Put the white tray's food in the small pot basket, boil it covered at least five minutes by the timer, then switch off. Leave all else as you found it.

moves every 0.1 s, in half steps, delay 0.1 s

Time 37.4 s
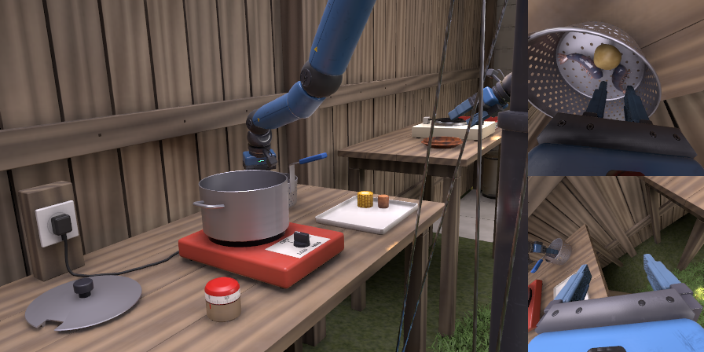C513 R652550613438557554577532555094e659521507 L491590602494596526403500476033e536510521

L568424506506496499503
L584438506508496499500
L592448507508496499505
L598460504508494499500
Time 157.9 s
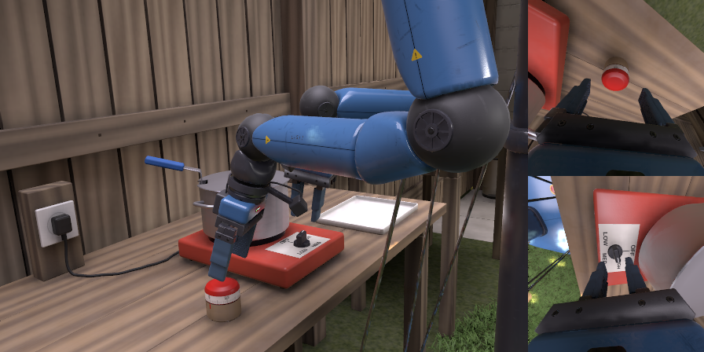C513 R517577477487598516412481543034e602519487 L479583434471595511466500406087e547518367

hold
hold
hold
hold
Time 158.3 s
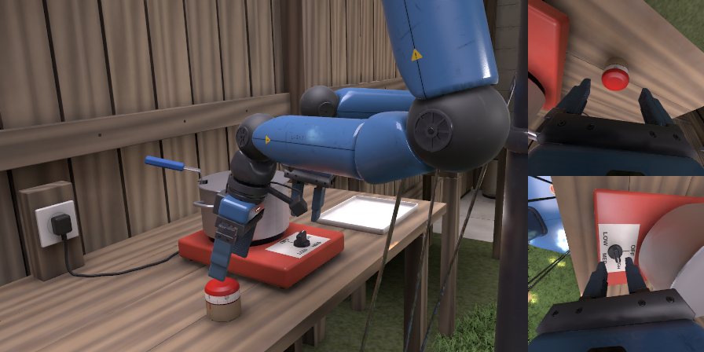C513 R517577477487598516412481543034e602519487 L479583434471595511466500406087e547518367

hold
hold
hold
hold
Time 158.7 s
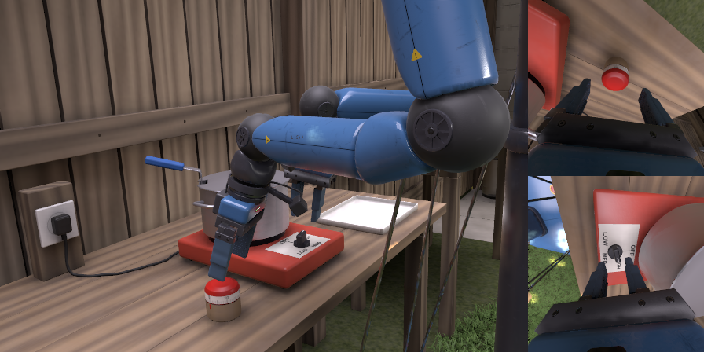C513 R517577477487598516412481543034e602519487 L479583434471595511466500406087e547518367

hold
hold
hold
hold
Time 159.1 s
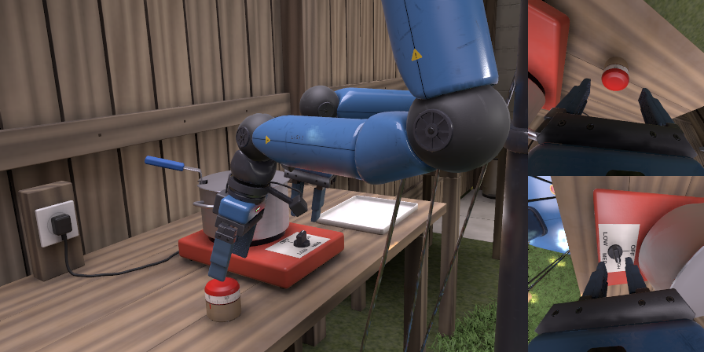C513 R517577477487598516412481543034e602519487 L479583434471595511466500406087e547518367

hold
hold
hold
hold
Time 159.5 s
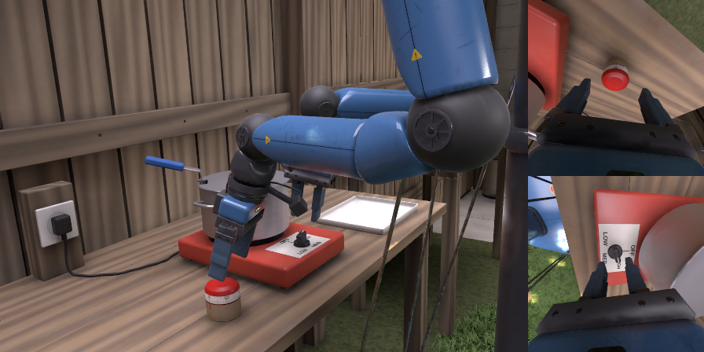C513 R517577477487598516412481543034e602519487 L479583434471595511466500406087e547518367

hold
hold
hold
hold
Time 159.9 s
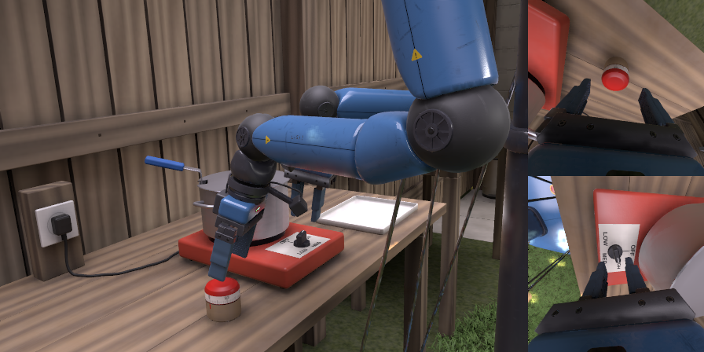C513 R517577477487598516412481543034e602519487 L479583434471595511466500406087e547518367

hold
hold
hold
hold
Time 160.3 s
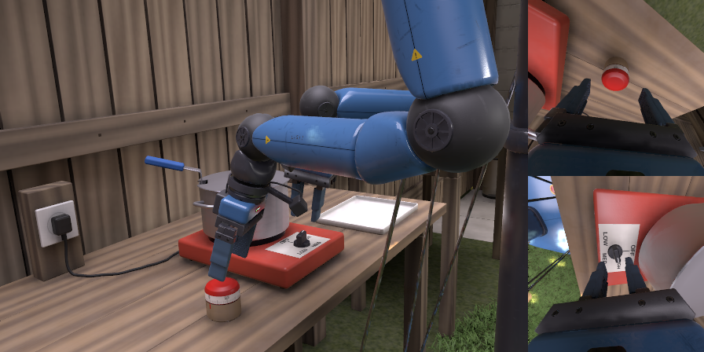C513 R517577477487598516412481543034e602519487 L479583434471595511466500406087e547518367

hold
hold
hold
hold
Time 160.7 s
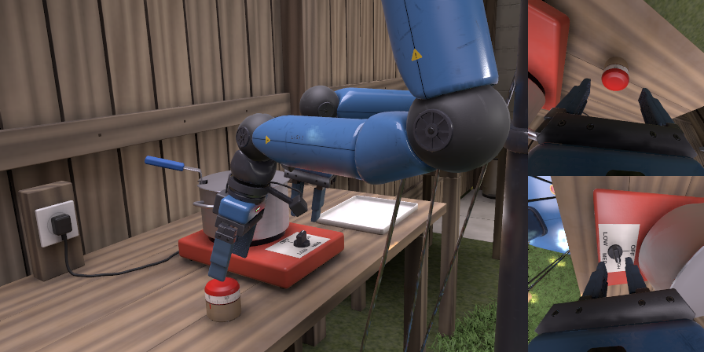C513 R517577477487598516412481543034e602519487 L479583434471595511466500406087e547518367

hold
hold
hold
hold
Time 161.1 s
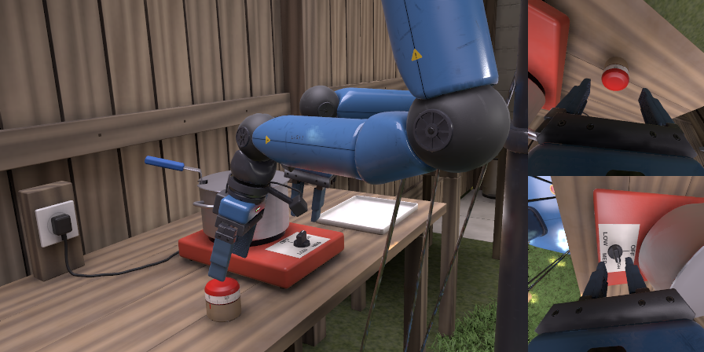C513 R517577477487598516412481543034e602519487 L479583434471595511466500406087e547518367

hold
hold
hold
hold
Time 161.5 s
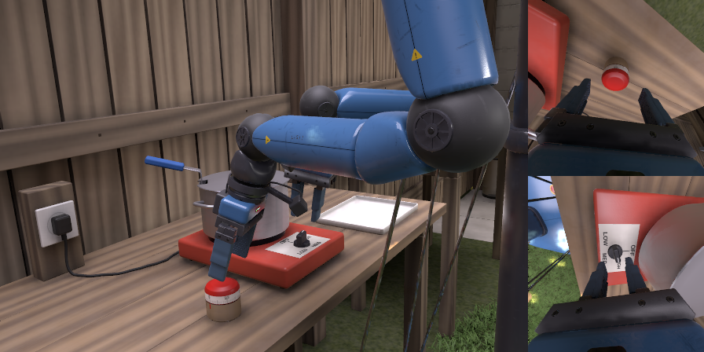C513 R517577477487598516412481543034e602519487 L479583434471595511466500406087e547518367

hold
hold
hold
hold
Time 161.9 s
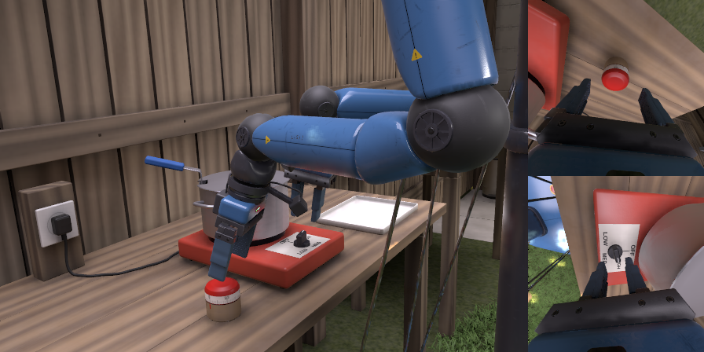C513 R517577477487598516412481543034e602519487 L479583434471595511466500406087e547518367

hold
hold
hold
hold
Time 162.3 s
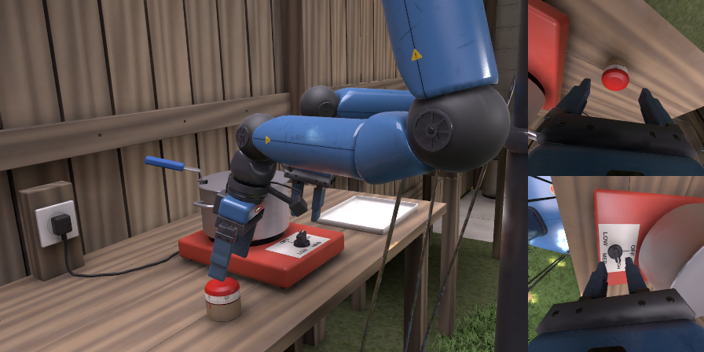C513 R517577477487598516412481543034e602519487 L479583434471595511466500406087e547518367

hold
hold
hold
hold
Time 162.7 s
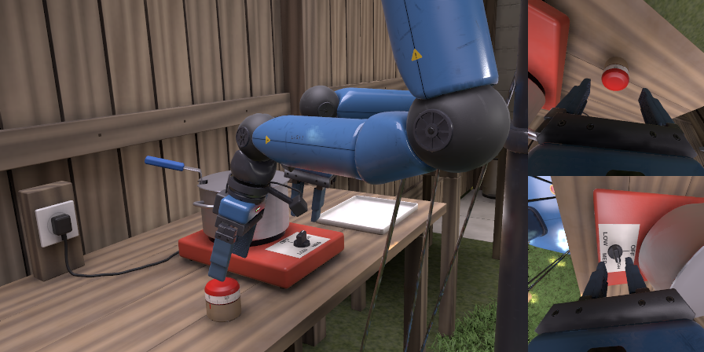C513 R517577477487598516412481543034e602519487 L479583434471595511466500406087e547518367

hold
hold
hold
hold
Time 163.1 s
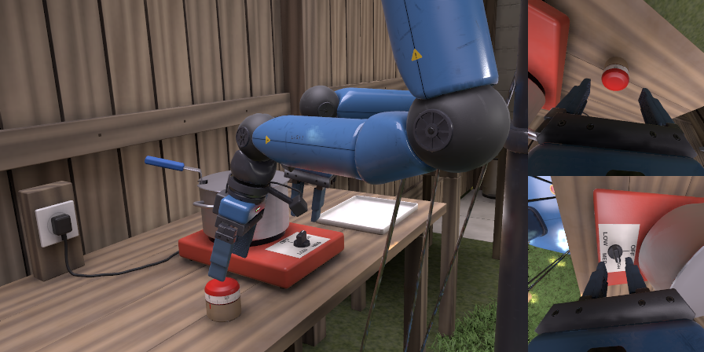C513 R517577477487598516412481543034e602519487 L479583434471595511466500406087e547518367

hold
hold
hold
hold
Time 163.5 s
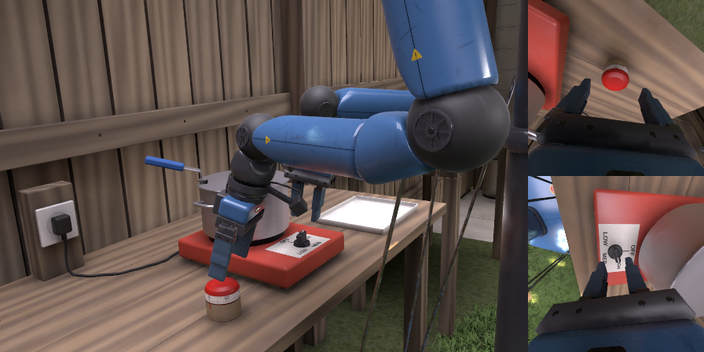C513 R517577477487598516412481543034e602519487 L479583434471595511466500406087e547518367

hold
hold
hold
hold
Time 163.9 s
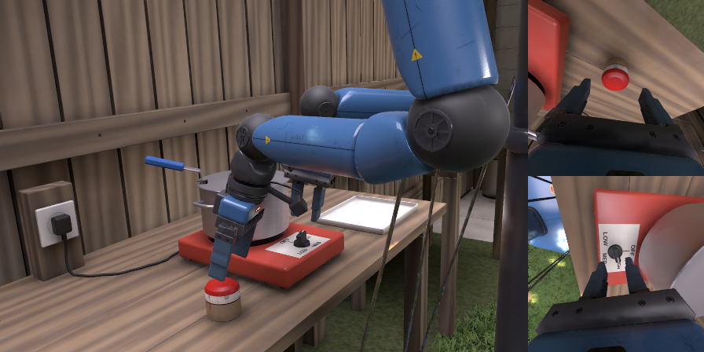C513 R517577477487598516412481543034e602519487 L479583434471595511466500406087e547518367

hold
hold
hold
hold
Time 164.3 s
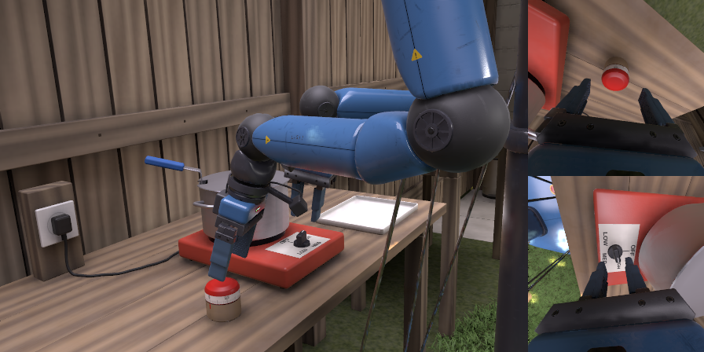C513 R517577477487598516412481543034e602519487 L479583434471595511466500406087e547518367

hold
hold
hold
hold
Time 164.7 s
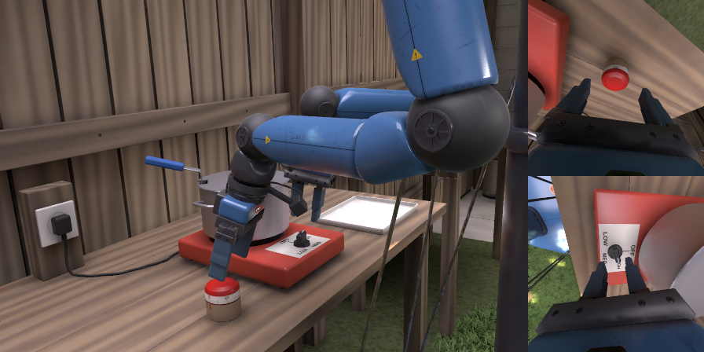C513 R517577477487598516412481543034e602519487 L479583434471595511466500406087e547518367

hold
hold
hold
hold
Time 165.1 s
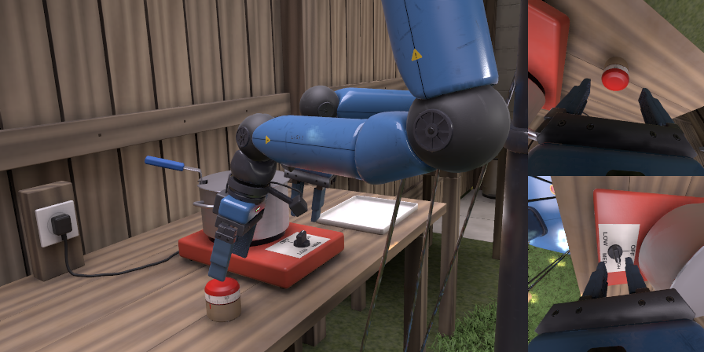C513 R517577477487598516412481543034e602519487 L479583434471595511466500406087e547518367

hold
hold
hold
hold
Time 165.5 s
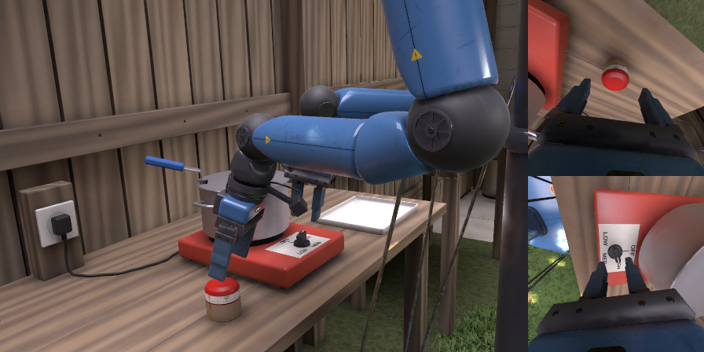C513 R517577477487598516412481543034e602519487 L479583434471595511466500406087e547518367

hold
hold
hold
hold
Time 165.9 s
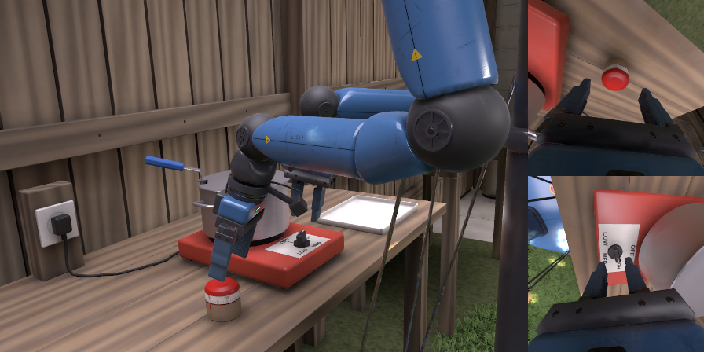C513 R517577477487598516412481543034e602519487 L479583434471595511466500406087e547518367

hold
hold
hold
hold
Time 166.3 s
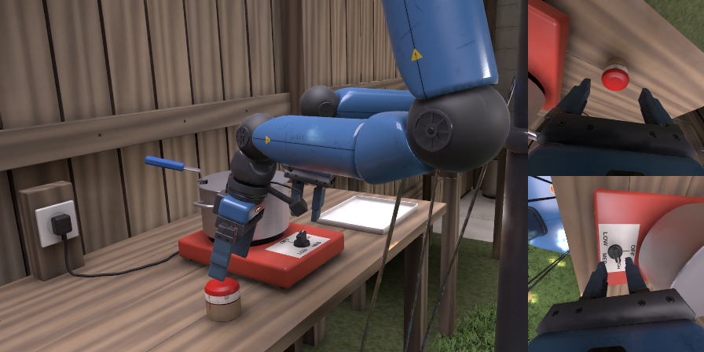C513 R517577477487598516412481543034e602519487 L479583434471595511466500406087e547518367

hold
hold
hold
hold
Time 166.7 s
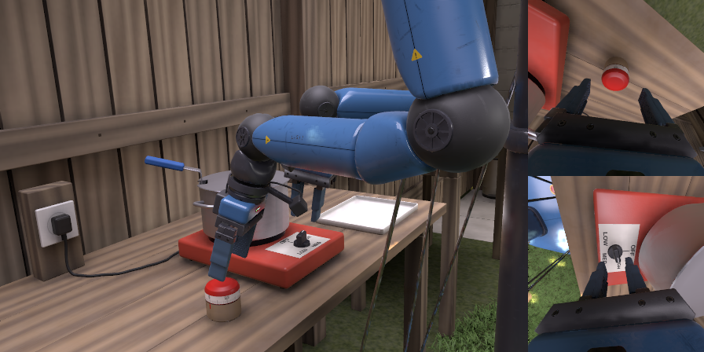C513 R517577477487598516412481543034e602519487 L479583434471595511466500406087e547518367

hold
hold
hold
hold
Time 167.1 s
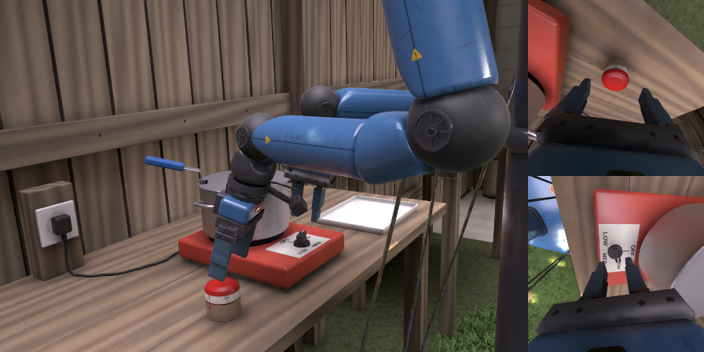C513 R517577477487598516412481543034e602519487 L479583434471595511466500406087e547518367

hold
hold
hold
hold
